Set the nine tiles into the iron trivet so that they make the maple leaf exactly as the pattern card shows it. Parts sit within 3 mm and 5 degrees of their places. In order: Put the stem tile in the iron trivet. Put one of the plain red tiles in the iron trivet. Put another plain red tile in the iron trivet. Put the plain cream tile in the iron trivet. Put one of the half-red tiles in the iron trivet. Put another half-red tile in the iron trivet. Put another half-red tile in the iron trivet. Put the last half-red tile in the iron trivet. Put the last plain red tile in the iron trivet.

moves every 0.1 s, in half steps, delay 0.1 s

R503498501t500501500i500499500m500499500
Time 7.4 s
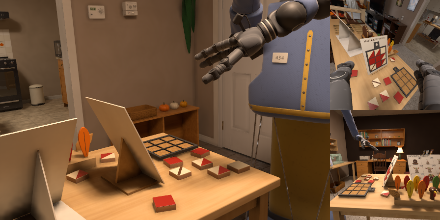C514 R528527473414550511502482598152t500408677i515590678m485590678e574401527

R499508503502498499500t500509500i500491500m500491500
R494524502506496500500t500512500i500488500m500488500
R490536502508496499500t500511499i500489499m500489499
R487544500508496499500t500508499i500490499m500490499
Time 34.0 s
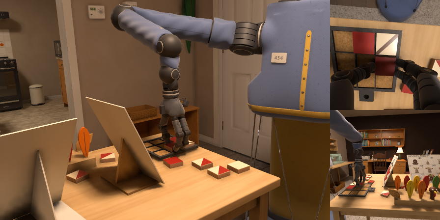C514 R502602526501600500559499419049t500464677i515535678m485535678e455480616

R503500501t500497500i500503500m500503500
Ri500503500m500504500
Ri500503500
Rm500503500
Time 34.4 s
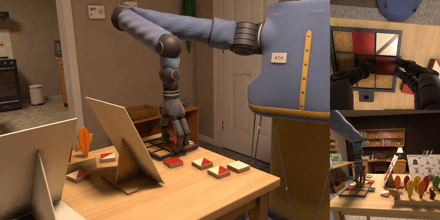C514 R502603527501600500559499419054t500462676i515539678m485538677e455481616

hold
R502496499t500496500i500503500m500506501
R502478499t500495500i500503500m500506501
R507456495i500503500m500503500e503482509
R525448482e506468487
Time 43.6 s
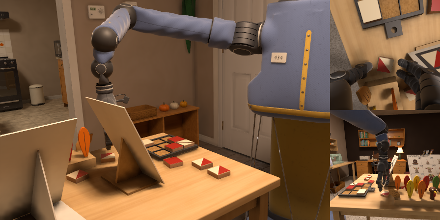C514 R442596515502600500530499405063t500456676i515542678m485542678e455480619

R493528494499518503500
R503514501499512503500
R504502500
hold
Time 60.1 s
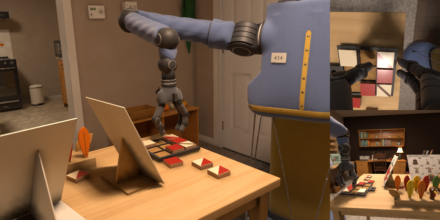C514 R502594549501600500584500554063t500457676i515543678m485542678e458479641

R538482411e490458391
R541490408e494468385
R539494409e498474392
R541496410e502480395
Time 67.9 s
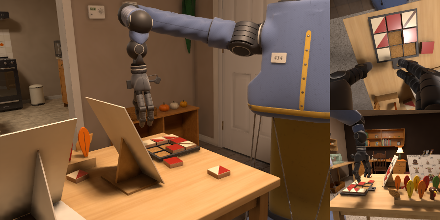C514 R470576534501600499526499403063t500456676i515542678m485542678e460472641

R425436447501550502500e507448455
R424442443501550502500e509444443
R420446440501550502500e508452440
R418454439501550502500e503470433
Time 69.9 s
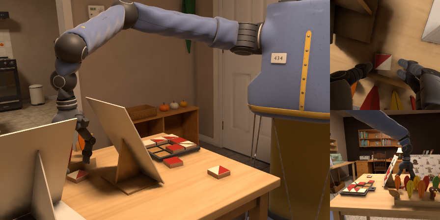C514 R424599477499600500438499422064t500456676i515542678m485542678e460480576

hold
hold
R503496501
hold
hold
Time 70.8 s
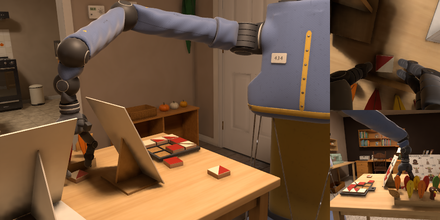C514 R424602478499600499438499422064t500456676i515542678m485542678e459482577

R503518501t500511500i500488500m500488500
R503508501t500506499i500495499m500495499
R504502500t500502500i500498500m500498500
Rt500502500i500498500m500498500
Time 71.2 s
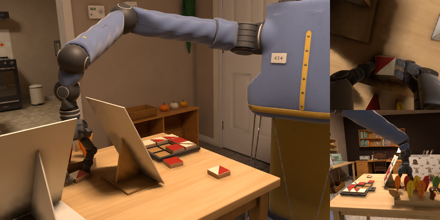C514 R424606478499600499438499422050t500463676i515536678m485536678e459484577

Rt500513497i500489498m500489498
Rt500523494i500481496m500481496
Rt500527491i500479494m500479494
hold
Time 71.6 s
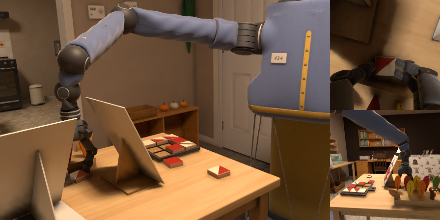C514 R424606478499600499438499422046t500466676i515534678m485534678e459484577

R503492501i500479494m500479494
R503474501i500480495m500480495e504490492
R500452500t500525492e505480496
R498428501e506470500
R494412507e508462499
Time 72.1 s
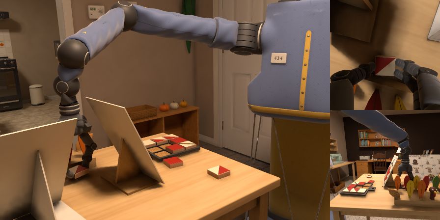C514 R423596479499600499438499422046t500466676i515534678m485534678e459479578

R489398510e510456503
R486388514e512452504
R488386519e512452510
R495388527e511454519
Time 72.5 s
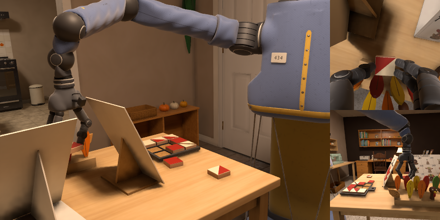C514 R420576481499600499438499422046t500466676i515534678m485534678e462468582

R515398546t500524492i500481495m500481495e506458540
R536412562e501464561
R555430574e499472579
R567446578502498499500e498480586
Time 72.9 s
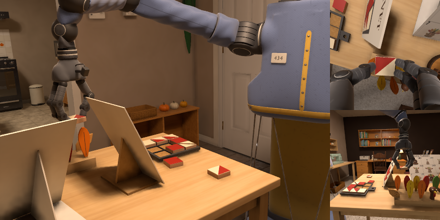C514 R426558493499600498438498422046t500466676i515534678m485534678e462459597

R576464579502484499500e498490586
R583480574501466497500e501492583
R591506567501458497500e507486570
R598524558501456497500e507490559
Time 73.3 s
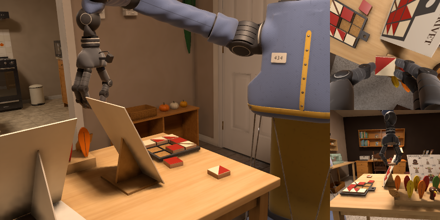C514 R442555509499600498454498411046t500466676i515534678m485534678e463456616

R597542543503456497500e498508541
R595558533503456497500e491526527
R590572520501456497500e489528510
R586578513499456498500e485540501
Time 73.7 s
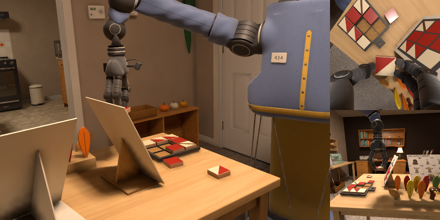C514 R461566516499600499484499401046t500466676i515534678m485534678e462458623

R583578506499458498500e482546492
R581580504499458498500e484542485
R582580502499456498500e487534477
R582578502499456498500e489530470
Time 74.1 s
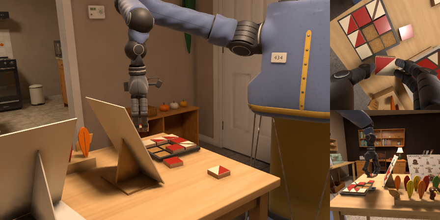C514 R478584517500600499515499401046t500466676i515534678m485534678e459465619

R572568499499458498500e490526467
R560554495499458498500
R543536490497458499500
R529522491498460501500
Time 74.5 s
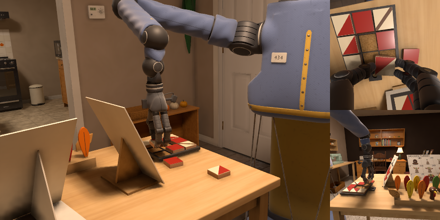C514 R490596516500600500545499411046t500466676i515534678m485534678e458469611

R515508494500474500500
hold
hold
hold
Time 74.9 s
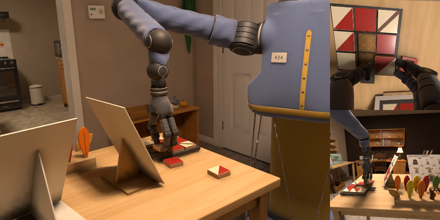C514 R492598515501600500555499416046t500466676i515534678m485534678e458469609

R501502502
R500508500497502499500
R500512500
R501514502e494526507
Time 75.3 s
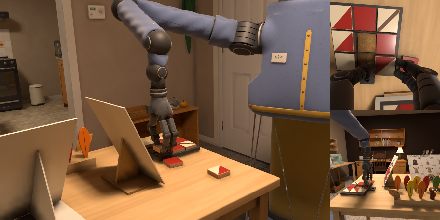C514 R491600515501600499554498416046t500466676i515534678m485534678e457471610

R503512501e493528505
R503510501t500518495i500485497m500485497e492532507
R502506499t500506499i500495499m500495499e494522502
R502504499t500499500i500501500m500501500e497514499
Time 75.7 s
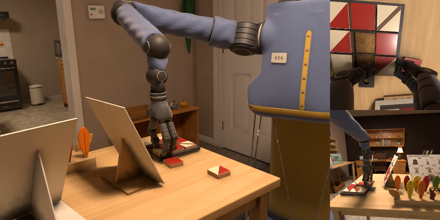C514 R491602515501600499554498416046t500465676i515535678m485534678e456476610

Rt500498500i500502500m500502500e498508501
Rt500497500i500503500m500503500
Rt500497500i500503500m500503500
Rm500503500
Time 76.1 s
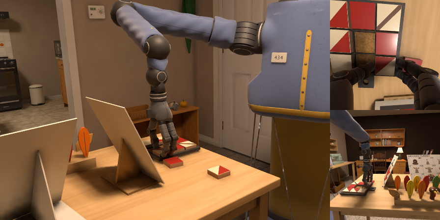C514 R491603515501600498554498416053t500461676i515537678m485537678e456476610

Rt500499500i500502500m500503500
Ri500502500
R504494500t500497500i500506500m500506500
R504478500t500496500i500506500m500506500
R506458498i500504500
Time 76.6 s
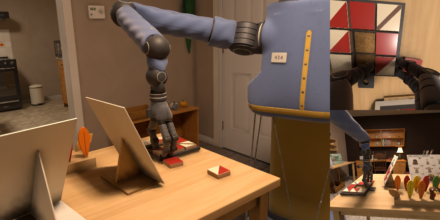C514 R491601515501600498554498416060t500459676i515542678m485542677e456476611

R523448481501500502500i500501500m500501500
R544450463t500498500
R566466442e512472423
R578480433e518472404
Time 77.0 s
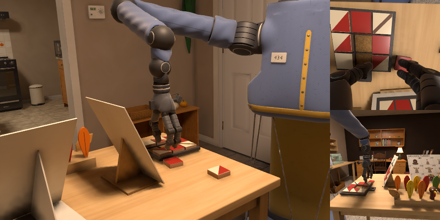C514 R497593510500600498554498416064t500456676i515543678m485543677e458470602

R584490428e519482397
R586494426e521490394
R586500428e523496395
R586500426e528498396
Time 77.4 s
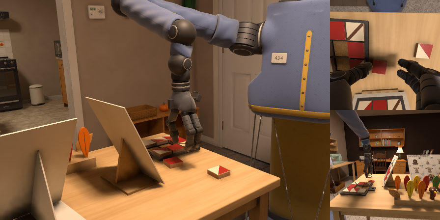C514 R514591495500600499554499416064t500456676i515543678m485543677e463465578

R584504428e531504399
R583508429e532508403
R570518440499502498500e530516414
R552526455
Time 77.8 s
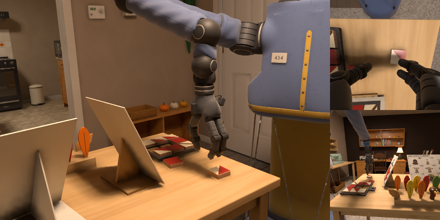C514 R532593480500600499554499416064t500456676i515543678m485543677e471466557

R528528477
R512526491498500501500
R503516501
hold
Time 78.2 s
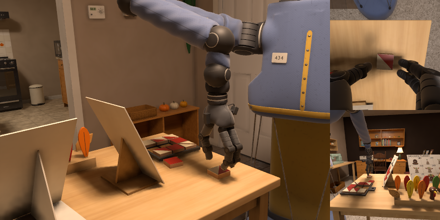C514 R537600475500600499553499415064t500456676i515543678m485543677e473470551

hold
hold
R502506499
R502516499500502500500
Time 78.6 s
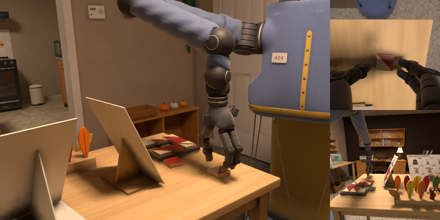C514 R537601475500600499553499415064t500456676i515543678m485543677e472470551

R502524499
R502526499t500504500i500496500m500496500
R503518501t500512500i500488500m500489500
R503510501m500489500
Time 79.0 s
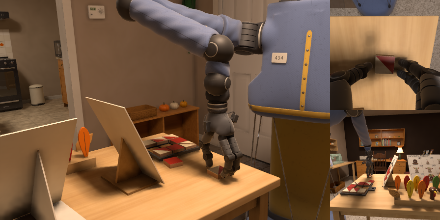C514 R537606475501600499553499415051t500463676i515536678m485537678e472474550

Rt500506500i500495500m500496500
Rt500513497i500490498m500490498
Rt500523492i500482495m500483495
Rt500525491i500480494m500480495
Rt500527491i500478494m500479495
Rt500526492
R504496500
R504478500t500525492i500479495e503484503
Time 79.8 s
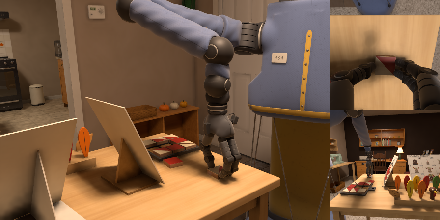C514 R537606475501600499553499415045t500466676i515534678m485534677e472474550

R501458502500496500500
R485442516500478500500
R468442535500458500500t500524492i500481495m500481495
R445454554500448500500t500523493m500482495e475466584
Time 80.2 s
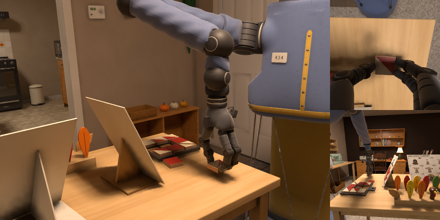C514 R535598478501600499561499421045t500466676i515534678m485534678e471467557

R430470571500444500500i500482495e471476600
R422482578500444500500t500522493e468488610
R423488580500444500500e469498612
R423492580502442499500e473500610
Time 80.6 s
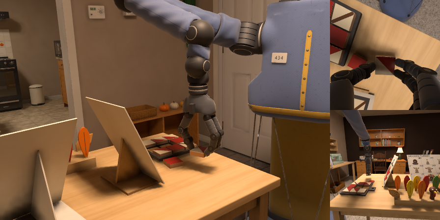C514 R520592492501600499587498451046t500466676i515534678m485534678e464463579

R423494580503442501500
R423496580501444502500
R422498578501444502500e483516609
R421500580501444502500e489514609
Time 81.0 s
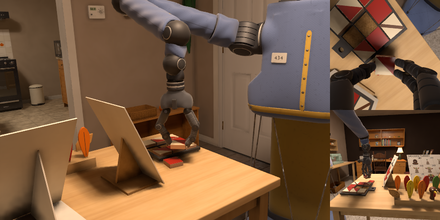C514 R500592511502600500600498496046t500466676i515534678m485534678e459465603

R424502577501442502500e492516605
R436506568501444502500e496520587
R449512553501444502500e498520563
R471520530501448502500e497514533
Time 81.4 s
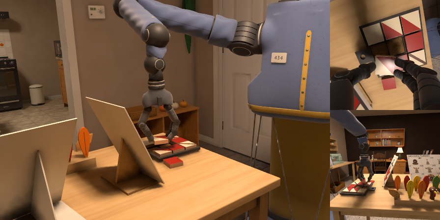C514 R486594525501600500593499537046t500466676i515534678m485534678e458469622

R491522510501458502500e493524509
R502514499501474502500e493524498
hold
hold
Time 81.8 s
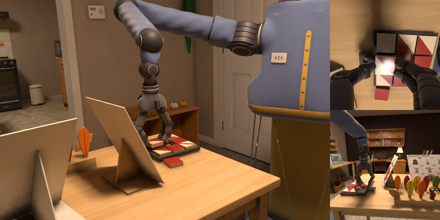C514 R484598526501600500583499555046t500466676i515534678m485534678e457472623

hold
R503500501500502500500
R503506501500504500500
R503512501
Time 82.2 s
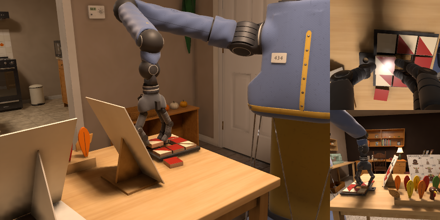C514 R484598526501600500584499554046t500466676i515534678m485534678e457472623

R503514501
R503512501
R502510499t500517496i500486497m500487497
R502508499t500506499i500495499m500495499
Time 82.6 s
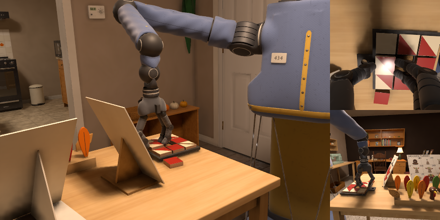C514 R484601527501600500584499554046t500466676i515534678m485534678e457474622

R502506499t500499500i500501500m500501500
Rt500498500i500502500m500502500
Rt500497500i500503500m500503500
Rt500497500i500503500m500503500
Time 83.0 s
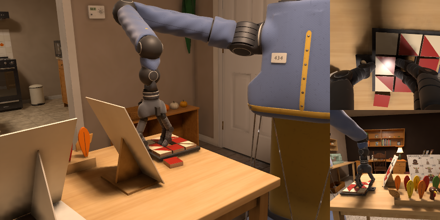C514 R484603526501600500584499554051t500463676i515536678m485537678e457474622

hold
R504498500t500498500i500502500
hold
Rt500499500
Rt500499500
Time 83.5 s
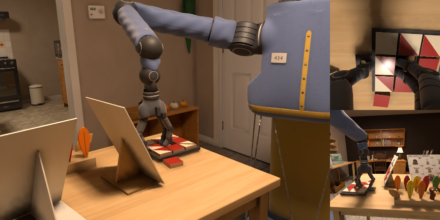C514 R484603526501600500584499554056t500460676i515539678m485539678e457475622

R502486499t500496500i500504500m500504500
R502466499
R508450488i500503500
R521444469501502502500e507464474
R535456444502504499500
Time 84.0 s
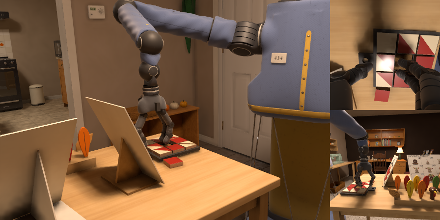C514 R485596525501600500585499553063t500457676i515542678m485542678e458470620

R545474426502506499500
R551494417502506499500
R551502417500506500500e508490401
R547512425e509496409
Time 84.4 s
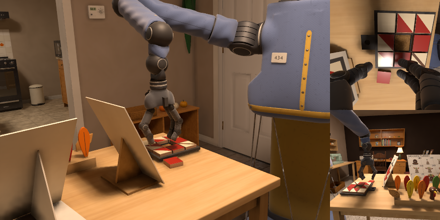C514 R494592509501600501587499550063t500457676i515542678m485542678e460465600

R539524439498504501500
R528532460498506501500
R513530483498506501500
R503522497
